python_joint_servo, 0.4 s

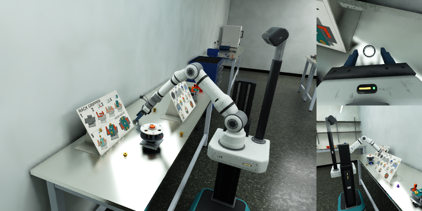R joints 99 45 92 -111 -22 -96, 23 -714 44, 26 -59 -77, -90 -43 1, 69. Torso joints 484. Base. Camera 1376 111 763, -84 -40 -36, -45 89 4
arm.servo_j([1.733, 0.789, 1.599, -1.930, -0.388, -1.677])
arm.gripper.move(0.069)
torso.move(0.484)
base.move(0.000, 0.000, 0.000)

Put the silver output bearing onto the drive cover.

arm.servo_j([1.718, 0.847, 1.562, -1.875, -0.371, -1.725])
